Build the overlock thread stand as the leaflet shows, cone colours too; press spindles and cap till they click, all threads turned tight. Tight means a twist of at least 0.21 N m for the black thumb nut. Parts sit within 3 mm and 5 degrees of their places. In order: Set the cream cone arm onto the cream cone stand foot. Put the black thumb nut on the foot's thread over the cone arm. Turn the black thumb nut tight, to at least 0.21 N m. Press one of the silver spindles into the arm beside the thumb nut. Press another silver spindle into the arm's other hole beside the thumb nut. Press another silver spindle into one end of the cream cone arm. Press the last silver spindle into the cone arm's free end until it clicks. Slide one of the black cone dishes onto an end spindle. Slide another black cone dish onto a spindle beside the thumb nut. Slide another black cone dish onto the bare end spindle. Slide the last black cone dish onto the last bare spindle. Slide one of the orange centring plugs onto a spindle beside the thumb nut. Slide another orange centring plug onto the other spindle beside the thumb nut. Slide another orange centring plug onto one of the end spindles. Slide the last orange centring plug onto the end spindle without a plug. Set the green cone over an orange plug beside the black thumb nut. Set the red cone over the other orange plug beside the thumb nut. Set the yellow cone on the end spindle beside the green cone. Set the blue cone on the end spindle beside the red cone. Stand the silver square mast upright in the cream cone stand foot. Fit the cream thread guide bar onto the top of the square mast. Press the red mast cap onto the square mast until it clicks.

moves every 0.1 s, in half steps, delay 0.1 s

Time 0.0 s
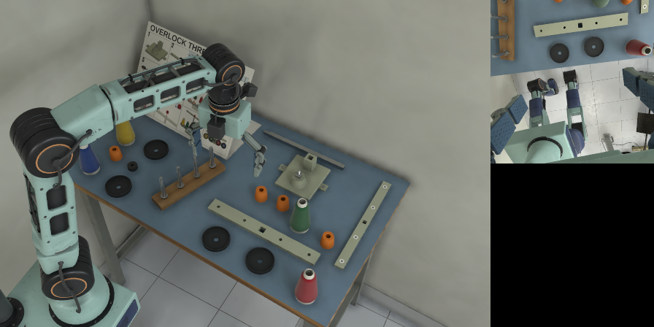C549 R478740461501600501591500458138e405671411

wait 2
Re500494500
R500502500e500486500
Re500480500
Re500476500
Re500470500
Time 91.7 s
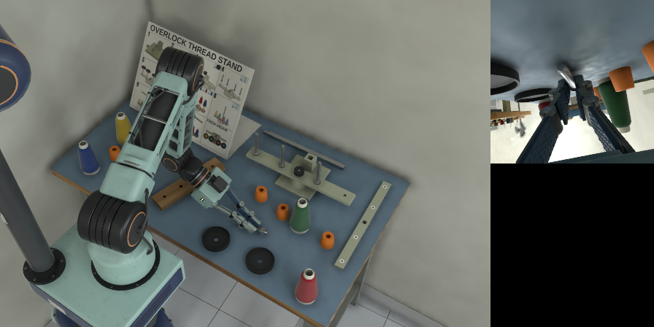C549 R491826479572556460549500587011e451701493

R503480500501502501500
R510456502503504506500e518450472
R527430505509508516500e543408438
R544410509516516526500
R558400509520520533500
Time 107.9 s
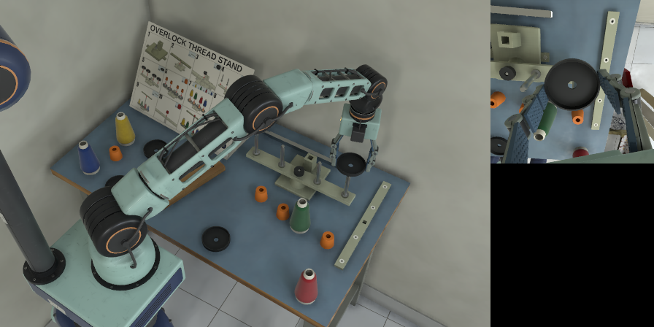C549 R560788504500600500597500477079e492691456

R493506469
R493510469
R494518481
R497526491499500501500
R500536497
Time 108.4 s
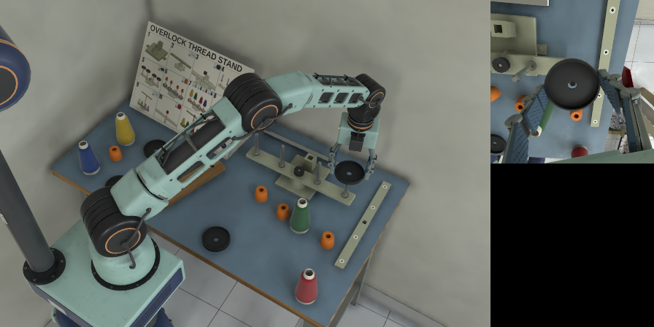C549 R559792498500600500597500477079e492688453

R500552500
R499570501
R500574500
R500566500
R500544500
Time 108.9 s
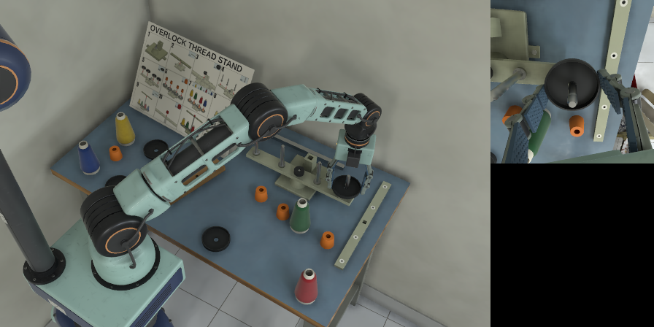C549 R559809498499600500597500477079e495697455

R501526501
hold
R500502500
hold
hold
R500502500500500500513
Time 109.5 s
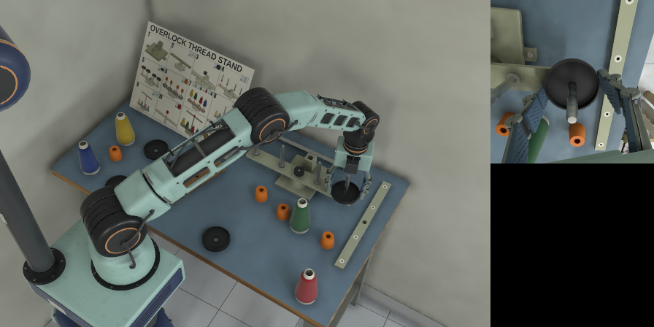C549 R559812498500600500597500477079e496699455

hold
R500500500
hold
R500488500
R500470500
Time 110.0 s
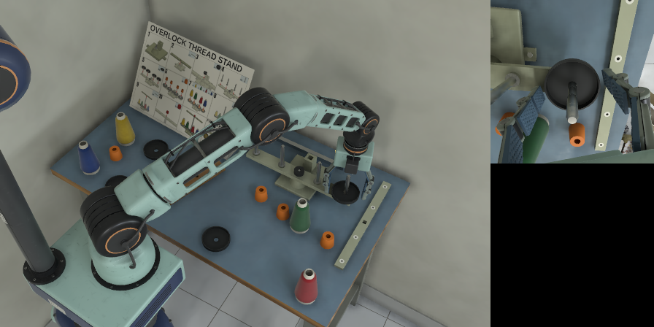C549 R559812498500600500597500477092e496698455

R496442498
R485416495
R469402490
R445402483
R423420476
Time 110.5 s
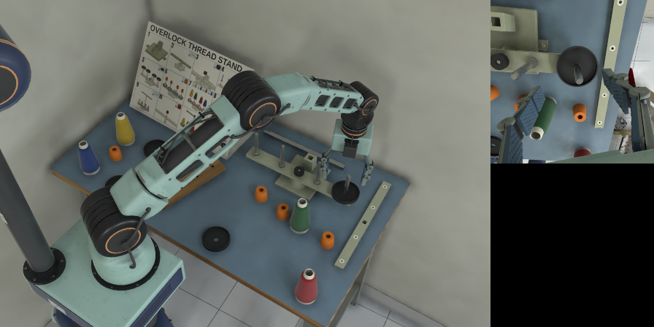C549 R552790496500600500597500477092e488680451

R402448468
R389478464
R387508464
R387530464
R387542464
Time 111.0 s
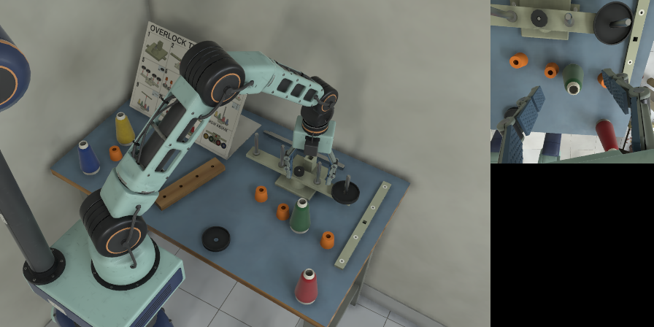C549 R524786487501600500597499477092e471660444

R391546465
R394552465
R398556467
R399558468
R398562467499498501508
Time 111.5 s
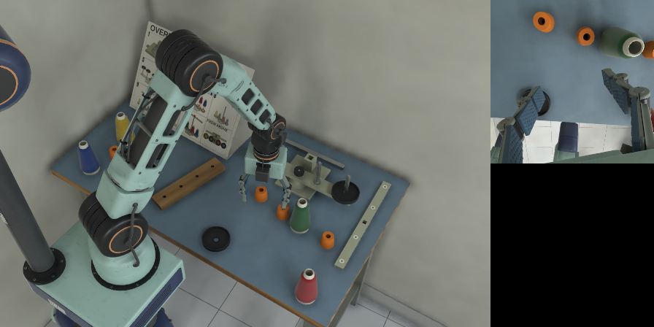C549 R495801478500600500597500477092e463655445

R402562468
R405564468
R416558472
R429550476
R450536484
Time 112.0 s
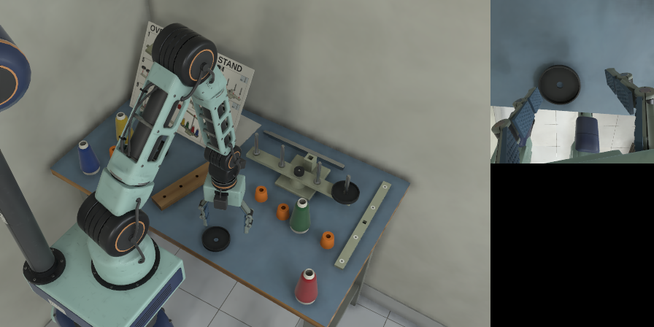C549 R472817470500600500597500478100e461660457

R472520491
hold
hold
hold
hold
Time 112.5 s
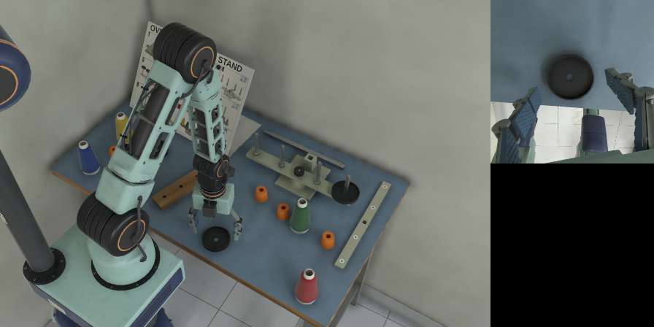C549 R468819469500600500597500478100e461662460

R497520503
R496538504
R497538503
R500526500501502499475
R501514499
